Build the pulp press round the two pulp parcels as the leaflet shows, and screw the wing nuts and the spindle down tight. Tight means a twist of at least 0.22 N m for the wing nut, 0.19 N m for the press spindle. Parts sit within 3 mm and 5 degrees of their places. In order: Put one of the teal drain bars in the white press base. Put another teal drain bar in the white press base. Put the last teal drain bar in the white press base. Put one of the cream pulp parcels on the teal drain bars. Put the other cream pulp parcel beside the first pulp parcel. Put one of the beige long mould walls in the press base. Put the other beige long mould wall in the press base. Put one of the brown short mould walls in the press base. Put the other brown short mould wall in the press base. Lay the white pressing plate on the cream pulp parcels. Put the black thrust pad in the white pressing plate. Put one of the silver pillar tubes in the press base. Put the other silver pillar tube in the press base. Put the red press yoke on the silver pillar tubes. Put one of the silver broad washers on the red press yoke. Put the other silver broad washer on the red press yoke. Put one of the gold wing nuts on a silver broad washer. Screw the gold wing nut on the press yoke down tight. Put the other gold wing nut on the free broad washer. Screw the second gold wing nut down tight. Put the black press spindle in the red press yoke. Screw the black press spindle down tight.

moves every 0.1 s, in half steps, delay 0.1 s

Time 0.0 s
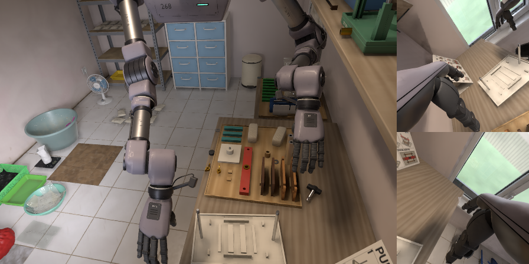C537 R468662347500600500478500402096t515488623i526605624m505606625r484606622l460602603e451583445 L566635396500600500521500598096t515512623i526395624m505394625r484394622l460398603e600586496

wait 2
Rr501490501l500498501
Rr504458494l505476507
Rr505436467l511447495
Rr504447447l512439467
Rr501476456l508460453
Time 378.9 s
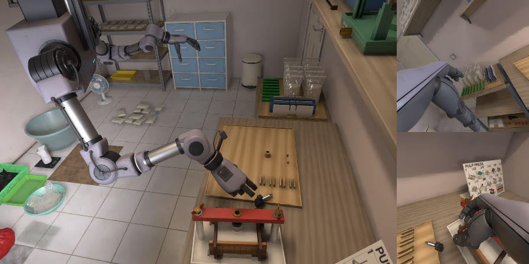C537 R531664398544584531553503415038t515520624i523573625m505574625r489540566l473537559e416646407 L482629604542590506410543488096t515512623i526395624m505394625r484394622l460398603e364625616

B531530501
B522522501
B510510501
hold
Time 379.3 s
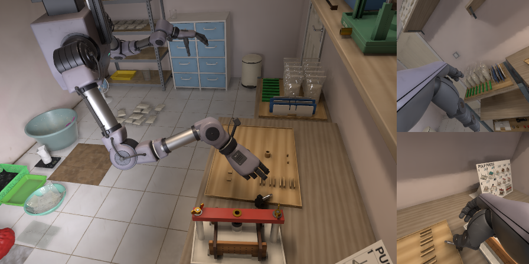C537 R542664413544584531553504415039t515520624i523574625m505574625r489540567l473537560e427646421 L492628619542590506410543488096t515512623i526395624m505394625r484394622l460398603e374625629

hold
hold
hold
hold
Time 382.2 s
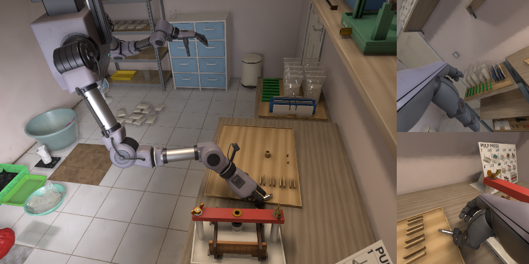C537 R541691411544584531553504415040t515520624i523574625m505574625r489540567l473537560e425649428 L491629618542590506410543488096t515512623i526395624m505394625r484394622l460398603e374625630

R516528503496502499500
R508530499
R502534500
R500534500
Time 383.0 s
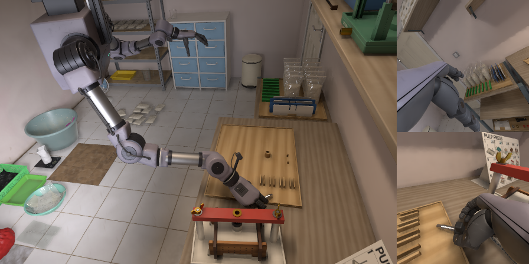C537 R544703411544585529553501415040t515520624i523574625m505574625r489540567l473537560e430649433 L491629618542590506410543488096t515512623i526395624m505394625r484394622l460398603e374625630

R500516500
R500506500
hold
Rt500501500i500498500m500499500
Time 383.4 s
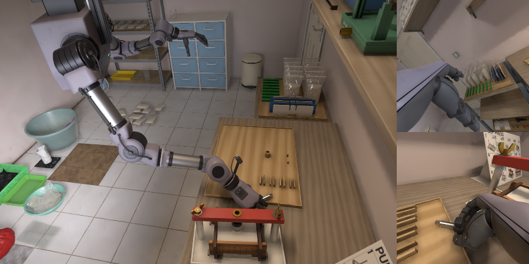C537 R544707411544585529553501415040t515520624i523574625m505574625r489540567l473537560e431648434 L491629618542590506410543488096t515512623i526395624m505394625r484394622l460398603e374625630

Rt500505500i499495500m500495500
Rt500508500i499491500m500492500
Rt500509500i499495500m500490500
Rt500503500i499494500m500495500
Rt500499500i500499500m500499500
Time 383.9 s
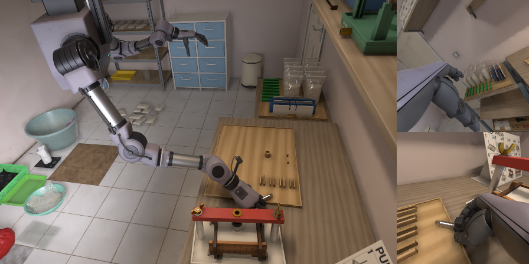C537 R544707411544585529553501415025t515526624i522567626m505567625r489540567l473537560e431648434 L491629618542590506410543488096t515512623i526395624m505394625r484394622l460398603e374625630

Rt500509497i500494498m500497498r500500499l500500499
Rt502524492i499488496m500490496r500500497l500500497
Rt504537484i498481493m500483492
R500500500i498481493r500500497
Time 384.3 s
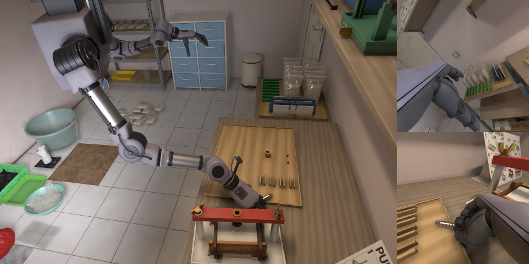C537 R544707411544585529553501415020t515529623i522564625m505564624r489540565l473537559e431648434 L491629618542590506410543488096t515512623i526395624m505394625r484394622l460398603e374625630

Ri498480493m500483493r500500497l500500498
Rt505532486i498481493m500484493r500500497l500500498
Rt504528488i499483494m500486494r500500497l500500498
Rt504524491i499486496m500488495r500500497l500500498
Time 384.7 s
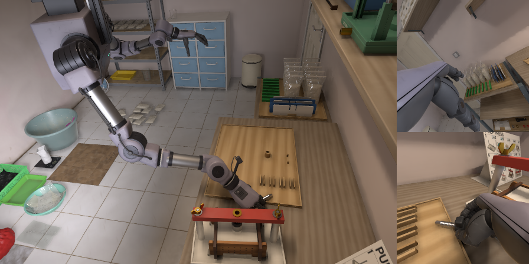C537 R544707411544585529553501415018t514530623i522564625m505564625r489540561l473537556e431648434 L491629618542590506410543488096t515512623i526395624m505394625r484394622l460398603e374625630

Rt503520493i499489496m500491496l500501498
R500498500t503521493i499487496m500489496r500501497l500501498
R500480500t505532486i498481493m500484492l500501498
R500460500t505534485m500483492l500501498
R500442500t505536484i498479493m500482492r500501499
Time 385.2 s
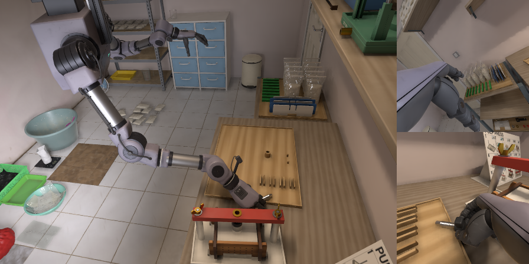C537 R544706411544585529552501415018t515530624i522564625m505563625r488541557l473538553e430649434 L491629618542590506410543488096t515512623i526395624m505394625r484394622l460398603e374625630

R500432498498498500500i498479492l500501499
R496428489491492507500
R489424480481484515500t506537483r500501499l500501499
R481424468468476523500
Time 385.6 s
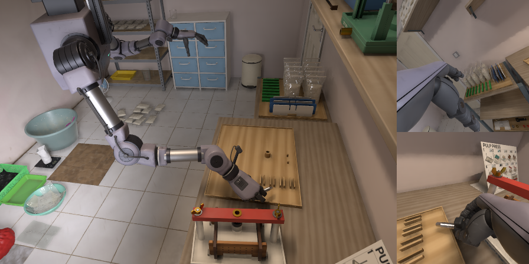C537 R543692410543586527554500416018t514530624i522563625m505563625r488542556l472540551e428649430 L491629618542590506410543488096t515512623i526395624m505394625r484394622l460398603e374625630

R474426461460470530500
R471424457456468533500
R471424457456468533500
R471426458456468535500
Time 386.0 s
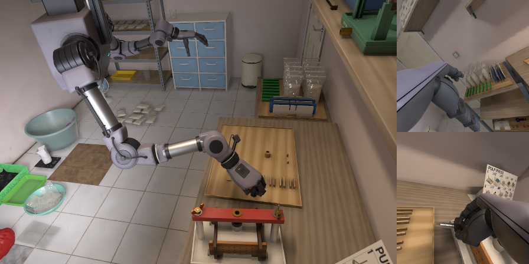C537 R537677402521597508571491430018t514530624i522563625m505563625r488543556l472540551e428646422 L491629618542590506410543488096t515512623i526395624m505394625r484394622l460398603e374625630

R471426458456468535500
R471428458456468533500
R469428456454466535500
R469436458454468533500
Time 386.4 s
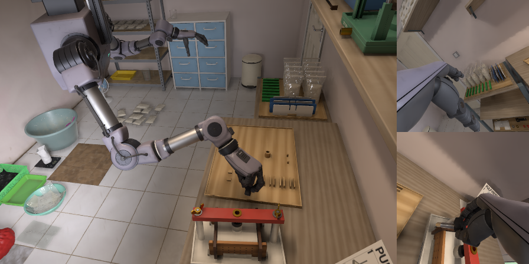C537 R530661392499597478587490453018t514530624i522563625m505563625r488543556l472540551e431642416 L491629618542590506410543488096t515512623i526395624m505394625r484394622l460398603e374625630

R468444460454468531500
R468466460455468525500
R468488462456470521500
R474504471465478512500
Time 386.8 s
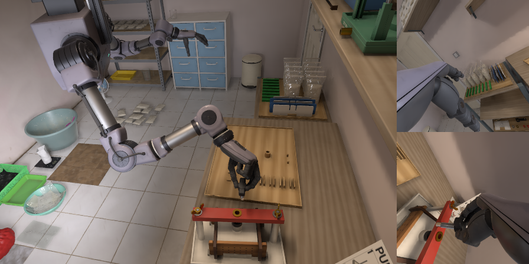C537 R523649382490583445597497478018t514530624i522563625m505563625r488543556l472540551e430640411 L491629618542590506410543488096t515512623i526395624m505394625r484394622l460398603e374625630

R483510483477484506500
R491508490487492502500t507537483
R497504495494496501500
R500502498
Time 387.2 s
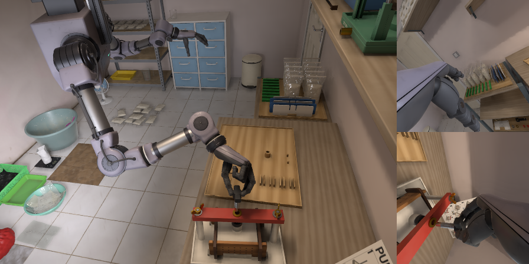C537 R519650377493570429599500490018t515530624i522563625m505563625r488543556l472540551e422641408 L491629618542591506410543488096t515512623i526395624m505394625r484394622l460398603e374625630

hold
hold
hold
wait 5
R500502498506500501500
